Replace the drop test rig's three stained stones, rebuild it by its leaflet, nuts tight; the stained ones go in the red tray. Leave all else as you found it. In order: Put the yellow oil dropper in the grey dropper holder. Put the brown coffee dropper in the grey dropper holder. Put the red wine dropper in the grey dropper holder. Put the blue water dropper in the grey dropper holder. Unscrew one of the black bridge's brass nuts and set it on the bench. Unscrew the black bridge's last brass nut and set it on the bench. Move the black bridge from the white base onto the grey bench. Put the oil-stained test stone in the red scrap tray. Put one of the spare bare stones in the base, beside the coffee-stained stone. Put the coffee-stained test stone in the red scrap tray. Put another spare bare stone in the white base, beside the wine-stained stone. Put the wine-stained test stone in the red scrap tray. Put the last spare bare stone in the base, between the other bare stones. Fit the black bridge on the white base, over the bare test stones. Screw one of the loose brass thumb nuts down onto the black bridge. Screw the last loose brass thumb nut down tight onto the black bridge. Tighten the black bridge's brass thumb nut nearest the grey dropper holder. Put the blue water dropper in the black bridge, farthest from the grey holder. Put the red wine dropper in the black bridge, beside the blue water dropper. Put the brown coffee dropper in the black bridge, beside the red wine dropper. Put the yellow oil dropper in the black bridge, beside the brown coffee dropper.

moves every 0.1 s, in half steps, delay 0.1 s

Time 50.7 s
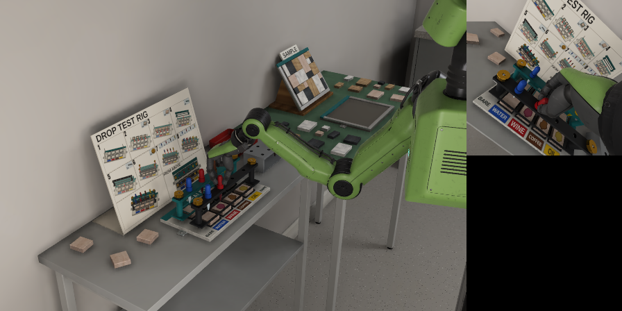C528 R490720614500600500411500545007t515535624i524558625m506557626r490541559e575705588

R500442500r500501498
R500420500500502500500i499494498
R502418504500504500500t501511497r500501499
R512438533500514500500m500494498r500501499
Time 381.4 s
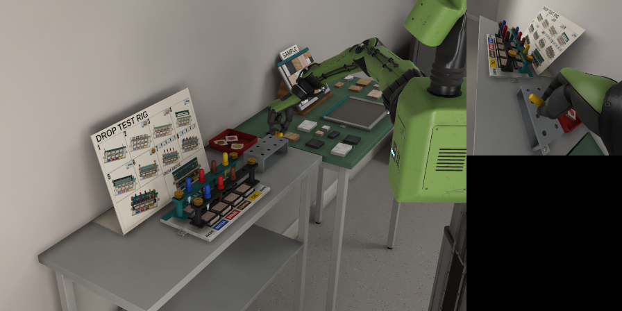C528 R544720696486599491403484480006t515532625i516562626m506544568r490541561e606642655

B469502429
B472502436
B477501448
B483501462
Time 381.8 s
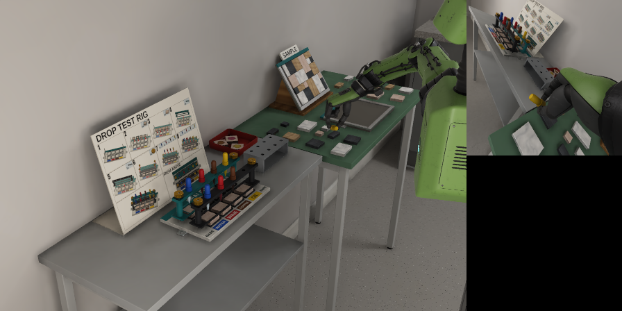C528 R593720706484598494401484501006t515532625i516562626m506544568r490541561e645642653

R494498498 B490501479
R492500500
R490500499500498498500
R494502500
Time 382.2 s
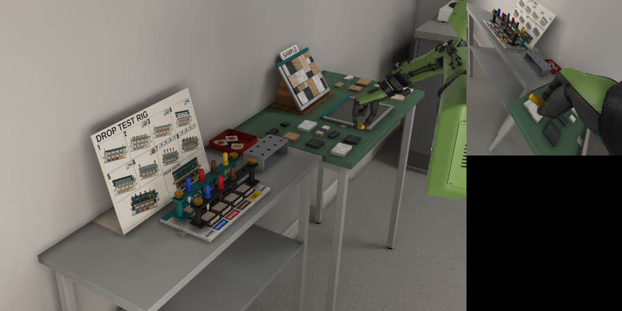C528 R611720707483598495402484509006t515532625i516562626m506544568r490541561e660641650

hold
hold
hold
hold
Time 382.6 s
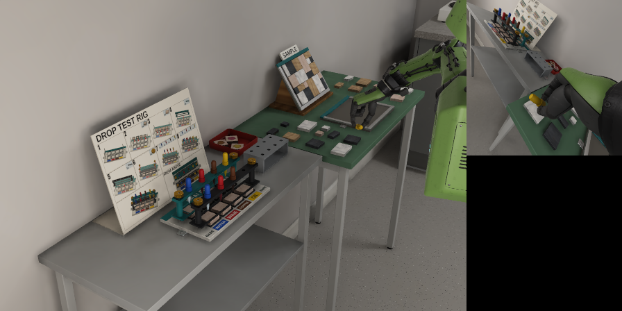C528 R610720707484599495401484507006t515532625i516562626m506544568r490541561e659642651

hold
R476504499500508508500 B500500500
R452510497499518514500
R436512494499524520500
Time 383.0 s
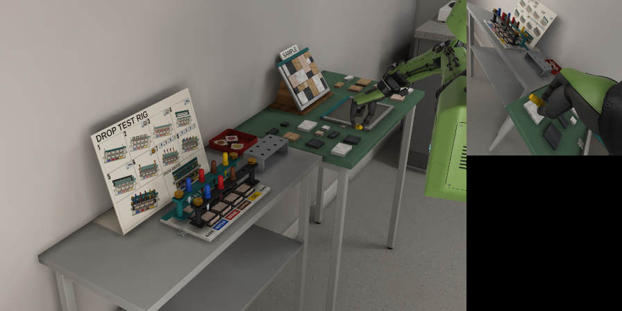C528 R608720707482598495402483509006t515532625i516562626m506544568r490541561e659642650

R428510492501526520500
R424508490501526520500
R425506488501526520500t501506498i501494498r500500499
R427504486499528520500t501507498m500500499
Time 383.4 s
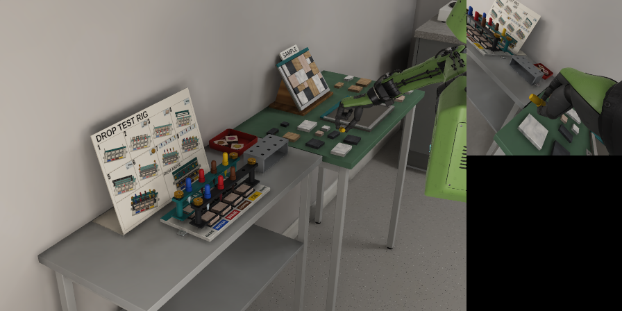C528 R593722705469595499408470526006t515532625i516562626m506544568r490541561e662647649

R429502484499528520500t501508498i501492498m500500498r500501498
R433500484499528520500
R437500482499528520500m500501498r500501498
R441502483499528520500
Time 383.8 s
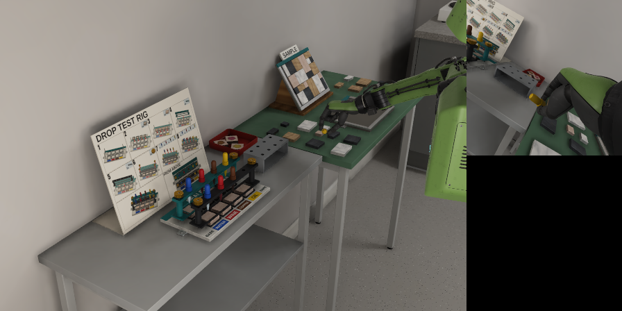C528 R579723702457590506420459543005t515532624i516561626m506544566r490542559e665655647

R443502481497528518500
R443500477495528518500t500505499i500495498r500500501
R441498475493528516500m500499501r500499502
R441496473493530516500t500506499m500499502
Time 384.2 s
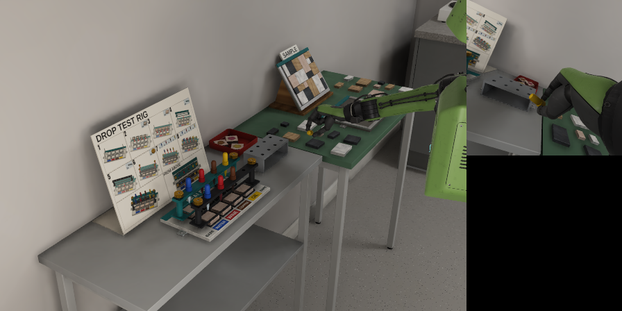C528 R567723699448584513436451559006t515532624i516561626m506545565r490542558e665667643

R439494472491530514500
R439490472491530512500
R439488472489528509500
R439486474485528509500
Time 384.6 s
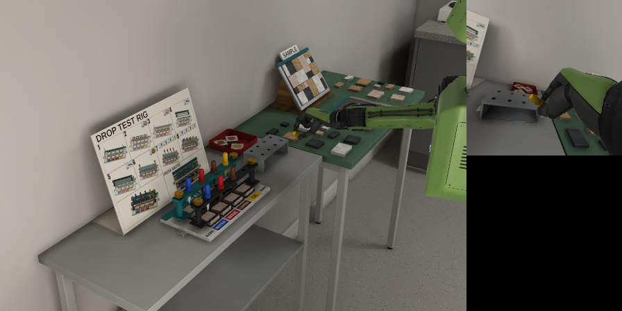C528 R554721693443580520455450574006t515532625i515561625m506544567r490541559e659682637

R437486476483528509500
R433486480482526507500
R429486480478524507500
R427486480476522507500
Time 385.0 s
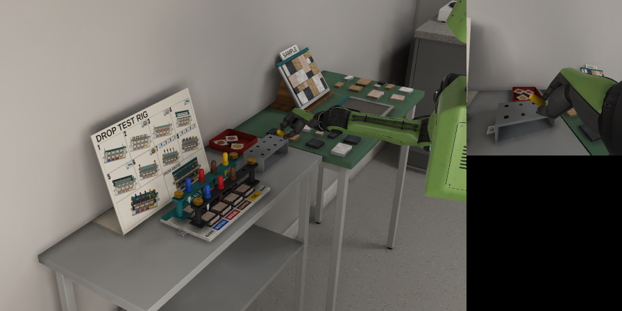C528 R542719689443579522473457586006t515532625i515562625m506544567r490541559e645695630

R429488478474518506500
R431490478474516504500
R437490480472516504500
R447490483472518502500
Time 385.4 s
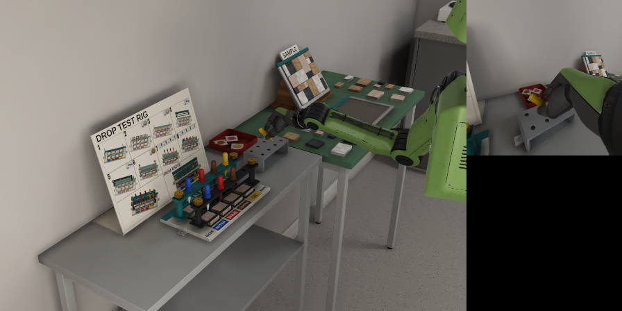C528 R527716684442580515487473595006t515532625i515562625m506544567r490541559e625701624

R457494485472518502500
R469498490476516501500
R480504493478516499500
R492510498484512499500
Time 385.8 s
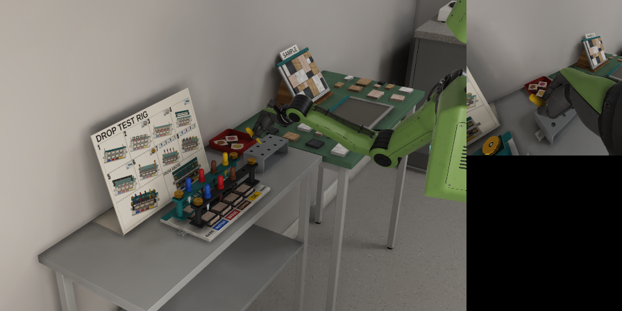C528 R517715681442581507500492600006t515532625i515562625m506544567r490541559e610699621

R496516498490506499500
R500522500
R500524500
R502518500
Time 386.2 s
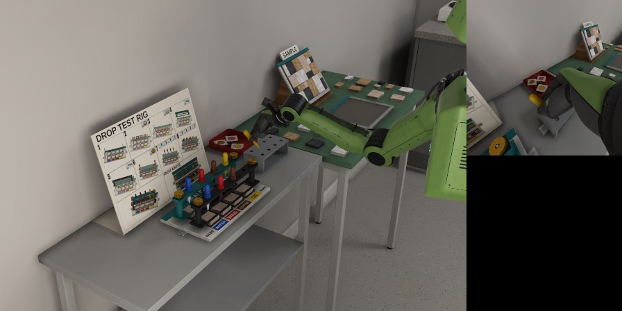C528 R516718680443582503505500600006t515532625i515562625m506544567r490541559e607698620

hold
hold
hold
hold
R502504496
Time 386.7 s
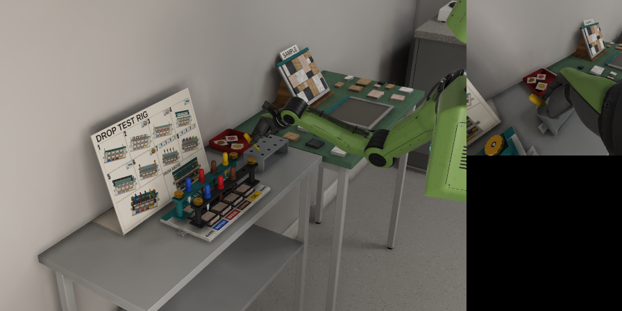C528 R516721680442582503505500600006t515532625i515562625m506544567r490541559e607699620

R506508492
R508510492
R508510496
R508510500
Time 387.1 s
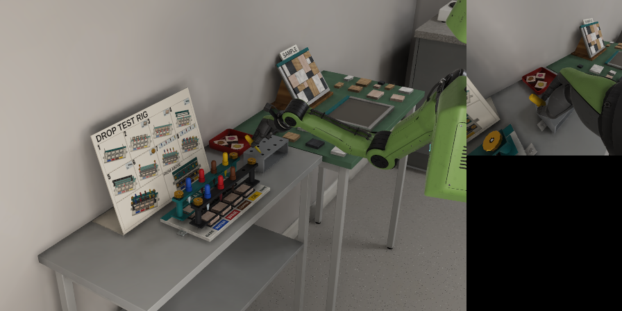C528 R517722679442582503505500600006t515532625i515562625m506544567r490541559e609700619

R506510500
R506508500
R506506500
hold
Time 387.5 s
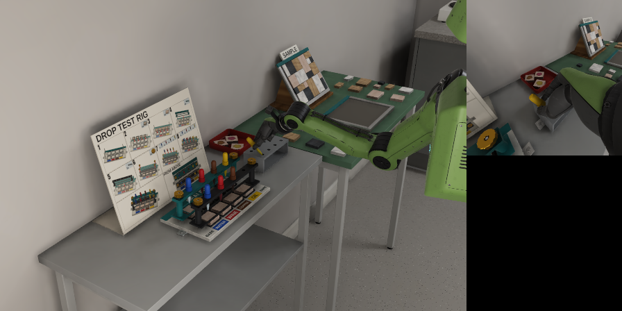C528 R519724679442582503505500600006t515532625i515562625m506544567r490541559e610701619

hold
R500500500
hold
R500500500498502498500
R506498500496504496500
R510496501494506492500
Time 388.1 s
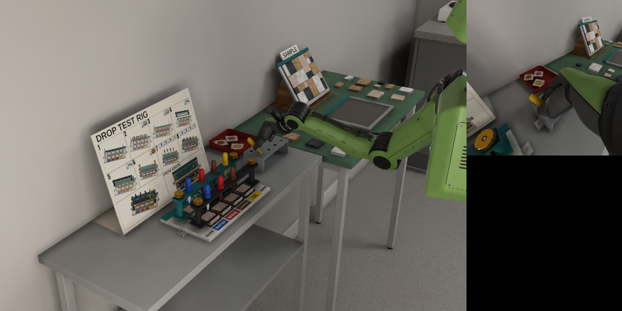C528 R519724679443582503506500600006t515532625i515562625m506544567r490541559e610701619

R514494503495506490500
R514496503495506490500
R514498503493508490500
R514500501493508490500
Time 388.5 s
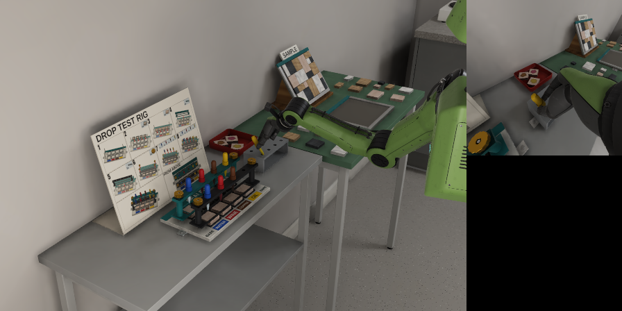C528 R522724680449586502510504599006t514532625i515561625m506544567r490541559e609699620

R514502501493506490500
R512504501493506490500
R510504501493506490500
R510508501492504492500
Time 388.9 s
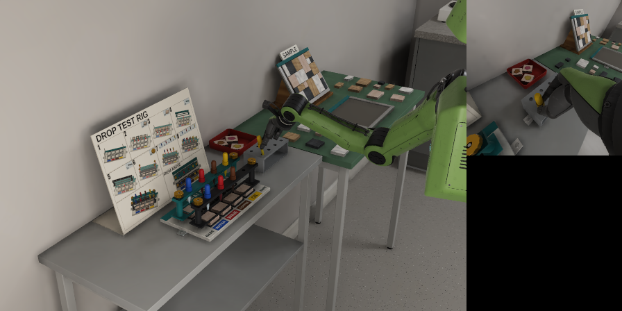C528 R525724680455589499516509598005t514533625i515561625m506544567r490541559e607698621

R506514500496502494500
R502518500
R500520500500498500500
R500520498500498500500
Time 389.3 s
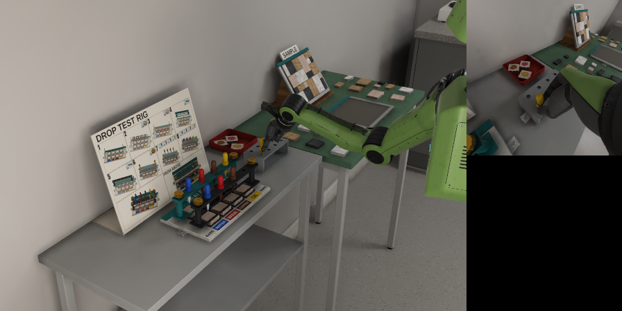C528 R526728680458591498517510598005t515533625i515561625m506544567r490541559e606697621

R500516498500498500500
R500510500
R500506500
Rt500506498i501495499r500500501
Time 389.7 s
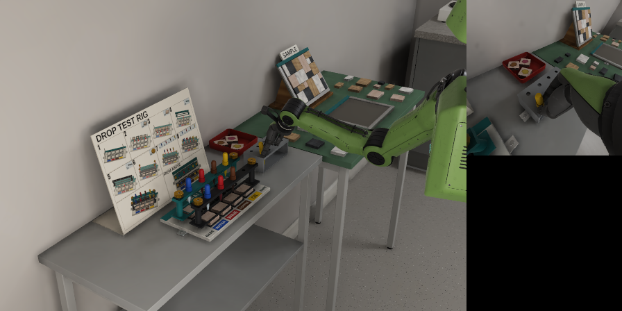C528 R526731680458591497516510598005t515533625i515561625m506544567r490541559e606698620

hold
Ri501494499
Rt500504499i500495499
Rt500501500i500498500
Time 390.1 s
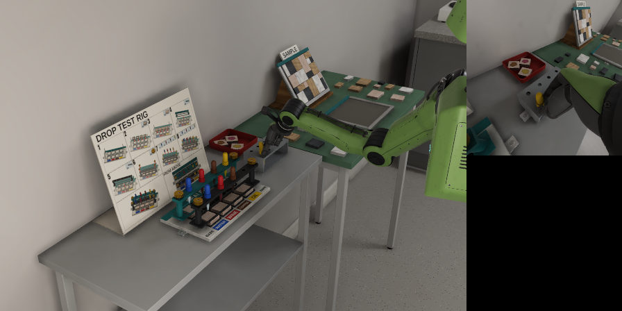C528 R526731680458591497516511598004t514534624i516562626m506544567r490541560e606698620

Rt500499500i500501500
Rt500498500i500502500
Rt500497500i500504500
Rt500496500i500505500
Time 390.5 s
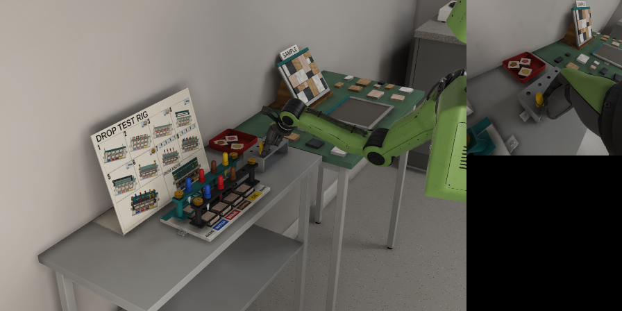C528 R526731680458591497516510598007t514532624i516563626m506544567r490541560e606698620

Rt501495500i500506500m500500502r500499502
Ri499506499m500499504r500499504
Rr500499504
Rm500499503r500500503
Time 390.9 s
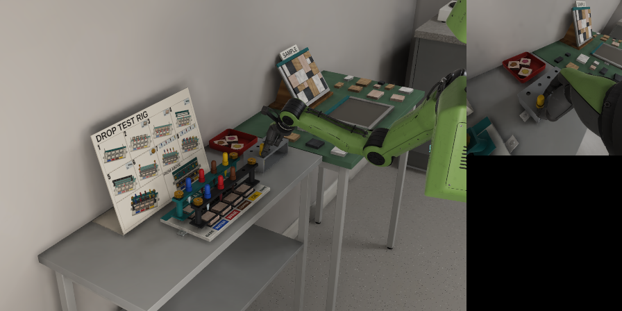C528 R526731680458591497516510598015t515527624i515569625m507543570r490540563e606698620

Rm500500502r500500502
Ri500500501m500500502
Rm500501502
Ri500499501
Ri500499500
Ri500499500
Ri500499500
hold
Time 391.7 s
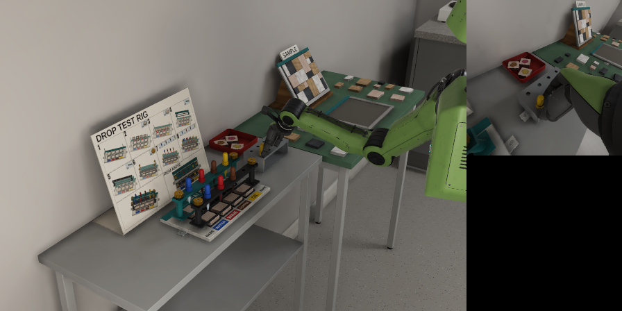C528 R526730680458591497516510598015t515526624i515569626m507543574r490540566e606698620

R498502500i499498500
Ri499498499
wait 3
R500478498500502498500
R502456498500502496500i500501500
R500452500504492492500i500500501
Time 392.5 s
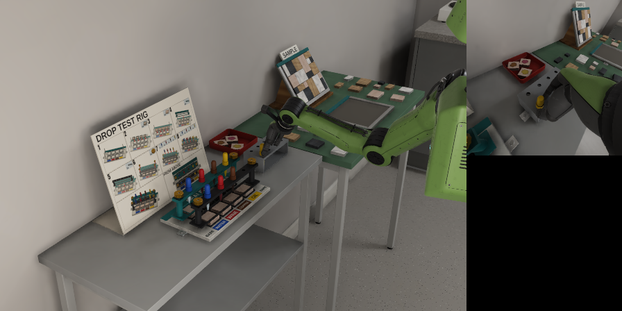C528 R526728680459591497517511598014t515526624i515568625m507543574r490540566e606698620

R498470500509480486500
R496482500511472485500
R494484500511470485500
R494484500511470483500
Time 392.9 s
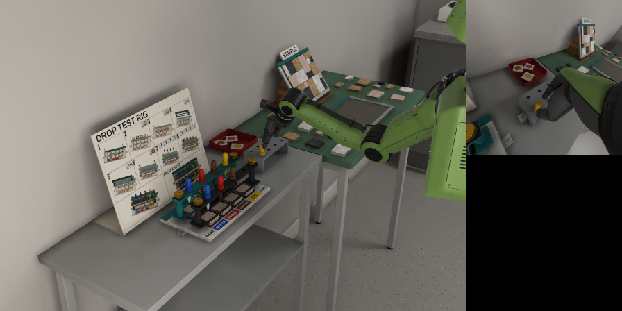C528 R526722680468595497503504600015t515526624i515568626m507543574r490540566e605696622

R494484500509470480500
R492486500509472480500
R492486500507472480500
R492486500505472478500
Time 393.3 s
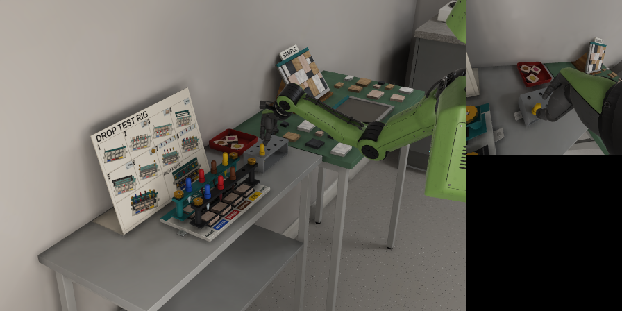C528 R525719680481598499483498598015t515526624i515568626m507543574r490540566e603694622

R492484498505472478500
R492486498503474478500
R494488498503476480500
R496492500
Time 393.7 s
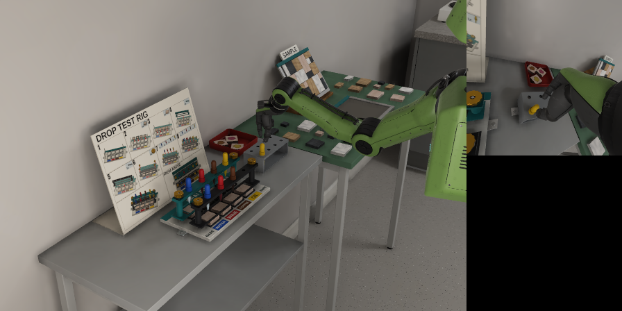C528 R525717680497600499464499593015t515526624i515568626m507543574r490540566e598691623

R498496500500494496500
R500498500
hold
hold
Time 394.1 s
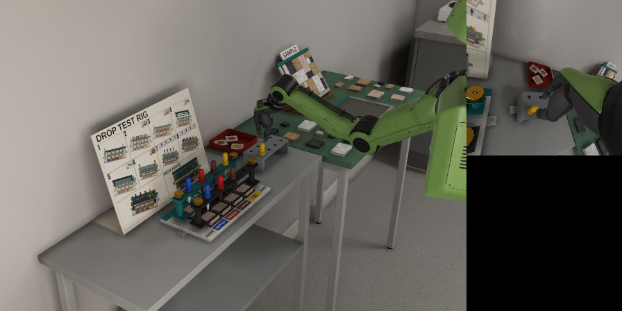C528 R524716680500600500459500591015t515526624i515568626m507543574r490540566e596689623

hold
hold
hold
R502498500500500500500
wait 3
Rt500499500i500502500m500500501
Rt500491502i500511502m499501512
Rt500477502i504524501m498511532
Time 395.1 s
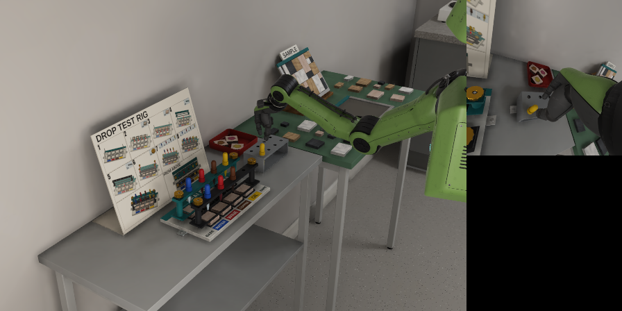C528 R525716680500600500460500591015t515526624i515568626m507543574r490540566e596689623

Rt500468499i504528499m497543546
Rt500472497i507524497m498557536
Ri506514497m502544516
Rm503524501
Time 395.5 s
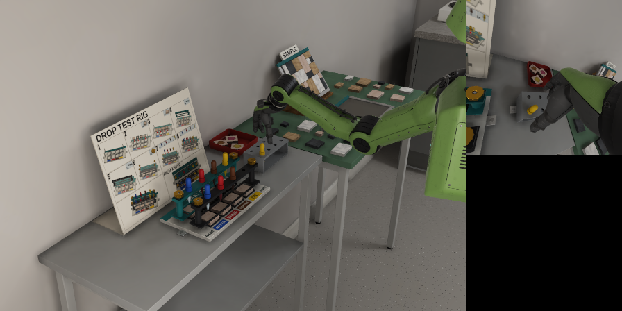C528 R525716680500600500460500591081t515495625i520600626m503582624r490540566e596689623

hold
hold
hold
hold
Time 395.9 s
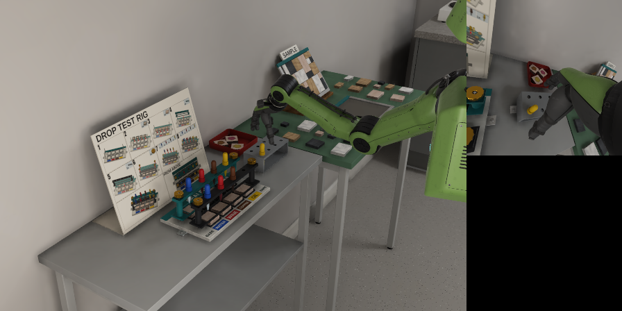C528 R524716680500600500460500591096t515488623i524606624m506606625r490540566e596689623

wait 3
R498528500500498500500t500512501i500489501m500492500
R498554500t500516501i500485501m500488500
R500564498500496500500t500514500i500487500m500488500
R500554500t500512500i500489500m500488500
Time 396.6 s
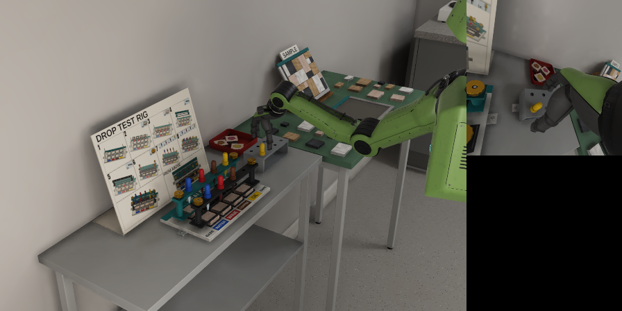C528 R524722680500600500459500591078t515501624i524592625m506596625r490540566e597691622

R500532500t500514500i500488500m500488500
R500512500t500514500i500488500m500488500
Rt500512500i500488500m500488500
Rt500509500i500488500m500488500
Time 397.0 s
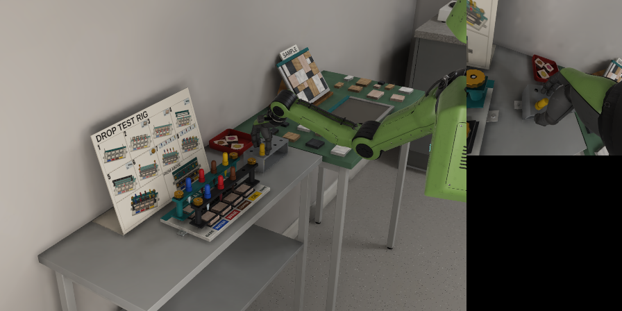C528 R524728680500600500458500591047t515517624i524578625m506581625r490540566e598693621

Rt500508500i500495500m500488500
Rt500502500i500495500m500495500
Rt500503500i500495500m500495500
Rt500503500i500495500m500495500
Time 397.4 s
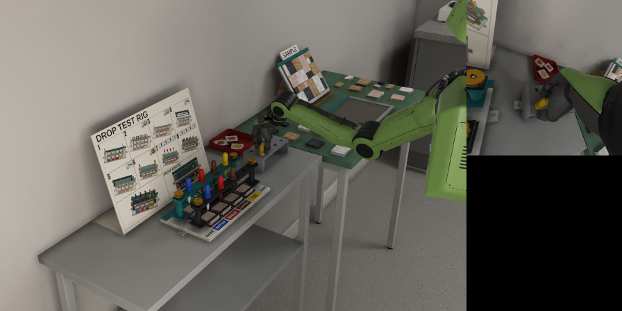C528 R524728680500600500458500591029t515525624i524568625m506569625r490540566e598693621

Rt500504500i500495500m500495500
Rt500504500i500495500m500495500
Rt500504500i500495500m500495500
Rt500504500i500494500m500495500
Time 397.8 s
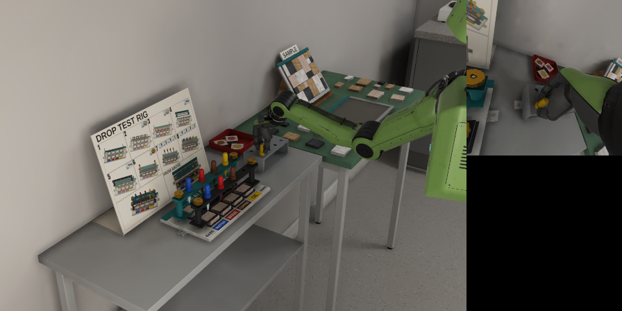C528 R524728680500600500458500591018t515529624i524561626m506563625r490540566e598693621

Rt500504500i500494500m500495500
Rt500505500i500494500m500495500
Rt500500499i500497500m500495500
Rt500503499i499497499m500499499
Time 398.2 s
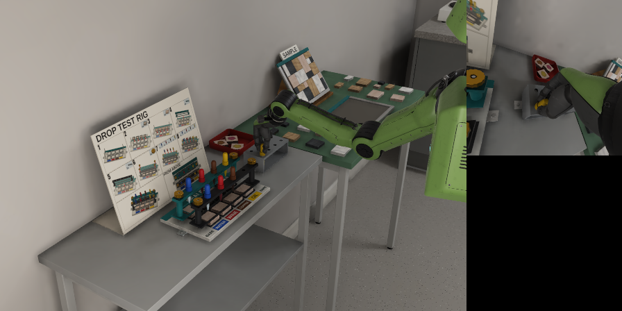C528 R524728680500600500458500591010t515532625i524556626m506557626r490540566e598693621

Rt501508498i499496498m500498498r500500499
Rt501513497i499495498m500496498r500500497
Rt502513496m499495498
Ri498494498m499494498r500500497
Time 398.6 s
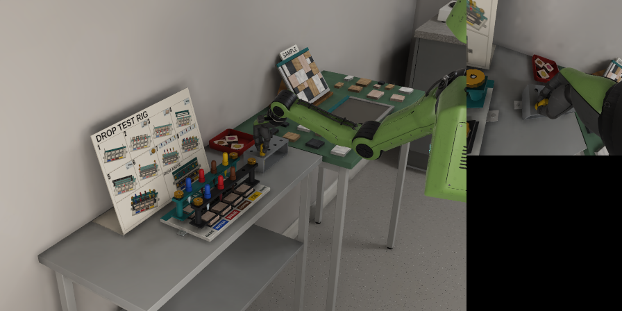C528 R524728680500600500458500591008t515534624i524555626m507557626r490540564e598693621

Ri498493498m499494497r500500497
Rt501511497
Ri499493497m500494497r500500497
R500494498
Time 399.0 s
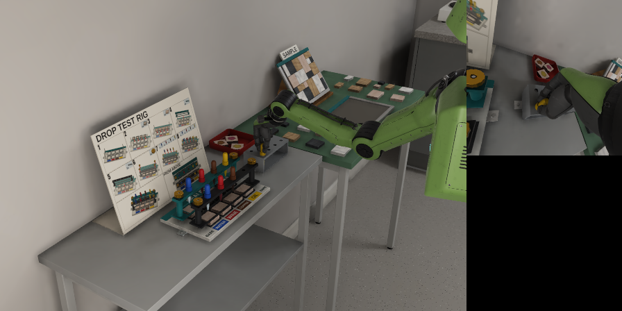C528 R524728680500600500458500591007t515534624i524555626m506556625r490540561e598693621

R500470498r500501497
R500442500500502500500
R498420500500504500500
R496414494r500501499
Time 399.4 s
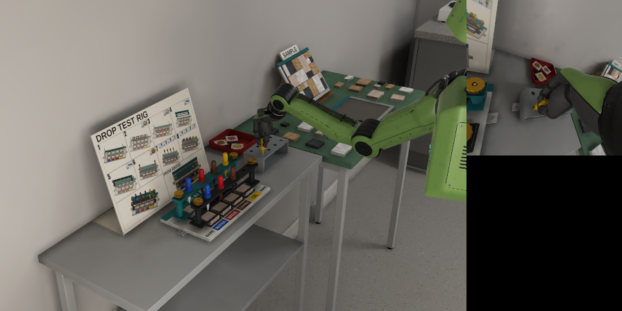C528 R524721680500600500459500591007t515533624i524554625m506556625r490541557e598691622

R486426465500492500500
R474444434500482500500
R463462410500474500500r500501499
R460470400500468500500
